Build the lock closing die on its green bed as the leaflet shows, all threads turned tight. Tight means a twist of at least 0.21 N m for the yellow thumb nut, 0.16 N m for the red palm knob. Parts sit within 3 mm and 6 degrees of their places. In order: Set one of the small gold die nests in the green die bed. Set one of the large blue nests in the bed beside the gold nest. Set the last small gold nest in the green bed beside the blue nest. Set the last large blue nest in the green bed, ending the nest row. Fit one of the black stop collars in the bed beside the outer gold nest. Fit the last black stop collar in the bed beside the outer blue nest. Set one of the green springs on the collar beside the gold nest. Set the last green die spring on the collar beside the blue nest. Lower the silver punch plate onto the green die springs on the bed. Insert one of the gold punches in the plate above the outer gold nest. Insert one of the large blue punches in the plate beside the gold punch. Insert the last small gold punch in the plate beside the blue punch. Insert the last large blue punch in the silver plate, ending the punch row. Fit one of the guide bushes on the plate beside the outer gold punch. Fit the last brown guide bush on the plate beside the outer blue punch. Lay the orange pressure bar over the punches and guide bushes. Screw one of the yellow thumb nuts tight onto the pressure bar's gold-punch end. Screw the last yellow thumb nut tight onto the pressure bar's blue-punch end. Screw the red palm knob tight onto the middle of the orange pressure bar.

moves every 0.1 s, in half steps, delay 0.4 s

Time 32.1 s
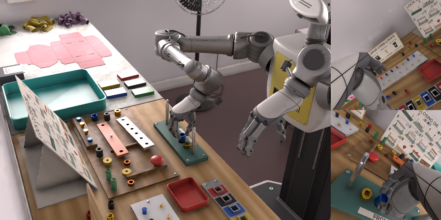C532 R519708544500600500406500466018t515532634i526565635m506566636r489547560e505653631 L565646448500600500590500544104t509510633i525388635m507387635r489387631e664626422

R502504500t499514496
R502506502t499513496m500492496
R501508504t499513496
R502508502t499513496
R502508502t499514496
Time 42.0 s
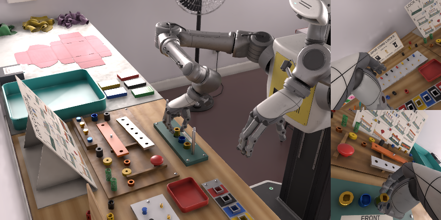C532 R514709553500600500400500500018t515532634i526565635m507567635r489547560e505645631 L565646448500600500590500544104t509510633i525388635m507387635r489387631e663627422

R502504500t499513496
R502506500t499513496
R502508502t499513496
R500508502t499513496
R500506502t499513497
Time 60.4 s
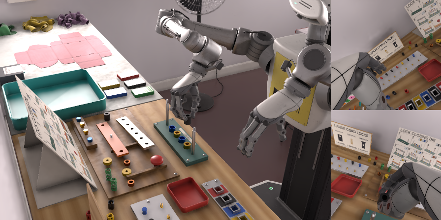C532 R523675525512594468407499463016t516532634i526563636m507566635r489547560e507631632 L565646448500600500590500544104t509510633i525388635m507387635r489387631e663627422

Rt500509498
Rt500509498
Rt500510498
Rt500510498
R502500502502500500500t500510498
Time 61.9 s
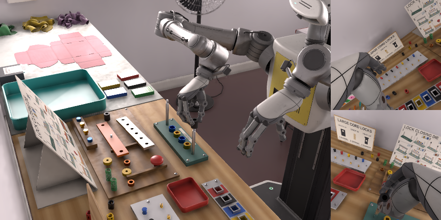C532 R528680525512595472407501462017t515532634i526563635m507566635r489547560e507632627 L565646448500600500590500544104t509510633i525388635m507387635r489387631e663627422

R502564502t500510498
R502568502t500510497
R502566502t500509497
R502554502500500502500t500509497
R502542502t500509498
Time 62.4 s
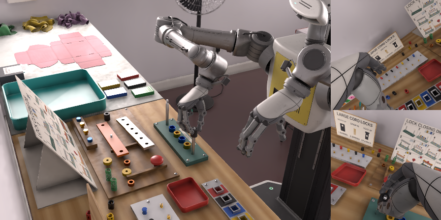C532 R528689525512595472407501462017t515531634i526563635m507566634r489547560e505638627 L565646448500600500590500544104t509510633i525388635m507387635r489387631e663627422

R502526502t500509498
R502516502t500509498
Rt500510498
Rt500509498
Rt500509498
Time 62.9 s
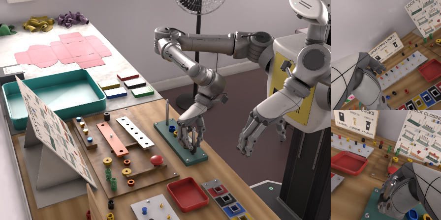C532 R528707525512595472407500462017t515532634i526563635m507566634r489547560e504649625 L565646448500600500590500544104t509510633i525388635m507387635r489387631e663627422

Rt500509498
Rt500508498i499496499m500497499
Rt500503500i500499500m500499500
Rt500499500i500501500m500501500
R500496502
Rt500499500i500501500m500501500
R502498502t500499500i500501500m500501500
Rt500498500i500503500m500503500
Rt500497500
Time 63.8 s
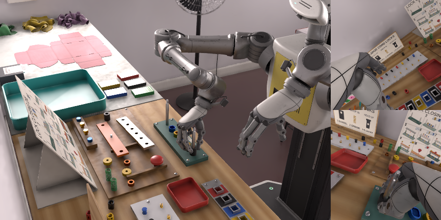C532 R528710525512595472407500462018t515531635i526564636m507567635r489547560e504650625 L565646448500600500590500544104t509510633i525388635m507387635r489387631e663627422

Rt500498500i500504500r500499503
R500492502t500501500i500505500m500501500r500497506
R502472502t500498500i500507500m500504501r500497507
R499448504t499495500i500509500m500508501r500498507
R495422507t499495500r500499505
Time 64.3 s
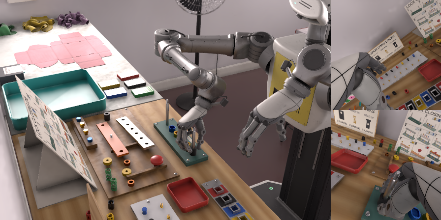C532 R528710525512595472407500462025t515528634i526567636m507570635r489547560e504650625 L565646448500600500590500544104t509510633i525388635m507387635r489387631e663627422

R485406513
R464412528500502500500r500500502
R443434544
R424470557498504500500
R414502565
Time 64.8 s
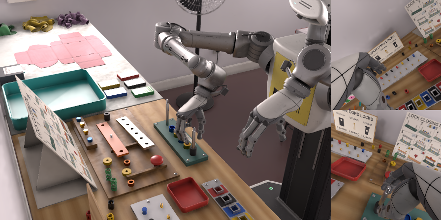C532 R526696526512595472407500462038t514524634i526578636m507578636r489543570e505643627 L565646448500600500590500544104t509510633i525388635m507387635r489387631e663627422

R412516566498504500500
R412520564498506500500e526510578
R414520563
R414520563500504500500
R412520564500506500500
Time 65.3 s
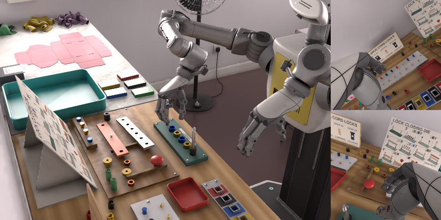C532 R508687539511595471406500465039t514523634i526578636m507578636r489543571e510637647 L565646448500600500590500544104t509510633i525388635m507387635r489387631e663627422

R413520563498506500500
R414518563498504502500
R414518563498504502500
R414518563498506502500
R414520563
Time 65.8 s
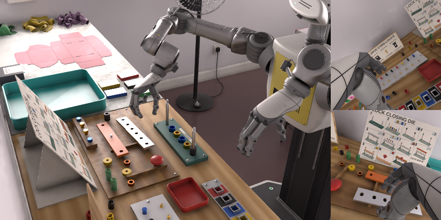C532 R486692555511595470405501468039t514523634i526578636m507578636r489543571e517639665 L565646448500600500590500544104t509510633i525388635m507387635r489387631e664627422

R413520563500504500500
R417518561498506500500
R426516555498506502500
R441518544e493514493
R462522527500502502500e495510493
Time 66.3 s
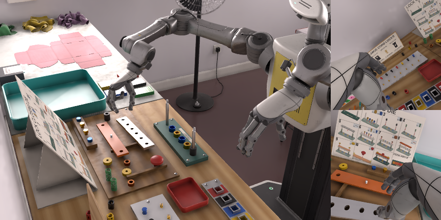C532 R459698574510594468404500472039t514523634i526578636m507578636r489543571e521644673 L565646448500600500590500544104t509510633i525388635m507387635r489387631e663627422

R481524513e497516495
R493518505
R502510500
R504502501
hold
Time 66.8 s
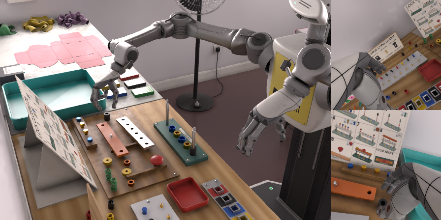C532 R443704586509594467403500475039t514523634i526578636m507578636r489543571e521648673 L565646448500600500590500544104t509510633i525388635m507387635r489387631e664627422

R502498500
hold
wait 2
R502496498
hold
hold
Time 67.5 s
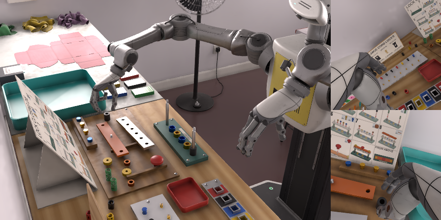C532 R442707586508594467403500475039t514523634i526578636m507578636r489543571e521650673 L565646448500600500590500544104t509510633i525388635m507387635r489387631e663627422

R504510499t500502500i500498500m500498500
R504520499t501506500i500495500m500495500
R502522500t501506500i500494500m500494500
R502520500t501506500i500494500m500494500
R502512500t501505500i500494500m500494500
R502504500t501505500i500494500m500494500
